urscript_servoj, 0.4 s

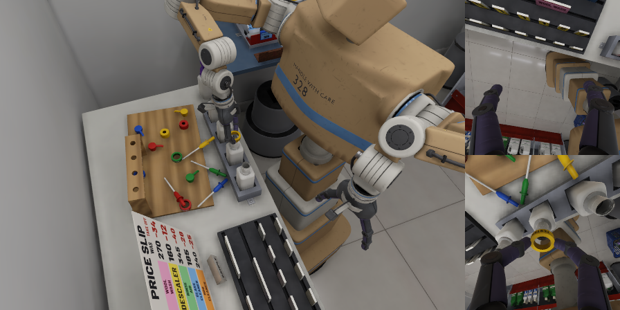R joints 112 25 -107 123 -63 19 -34, 286 -136 1023, -13 16 -98, -73 -69 -1, 33, tips 0 -25 145, 0 24 146. L joints 148 45 -121 132 -73 37 -98, 283 294 1136, 0 0 -100, 0 -100 0, 126, tips 0 75 146, 0 -74 147. Torso joints 563. Base. Camera 680 399 1876, -33 -46 -83, -81 59 0
servoj([1.9607, 0.4439, -1.8636, 2.1392, -1.1019, 0.3322, -0.6010]) # right
rq_move(189) # right
set_thumb([0.000, -0.025, 0.145]) # right
set_index([0.000, 0.024, 0.146]) # right
servoj([2.5853, 0.7806, -2.1095, 2.3096, -1.2762, 0.6432, -1.7066]) # left
rq_move(0) # left
set_thumb([0.000, 0.075, 0.146]) # left
set_index([0.000, -0.074, 0.147]) # left
set_torso([0.563])
set_base([0.000, 0.000, 0.0000])

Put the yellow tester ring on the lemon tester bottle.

servoj([1.8795, 0.4313, -1.9067, 2.1198, -1.0802, 0.2386, -0.6332]) # right
rq_move(218) # right
set_thumb([0.000, -0.010, 0.141]) # right
set_index([0.000, 0.002, 0.139]) # right
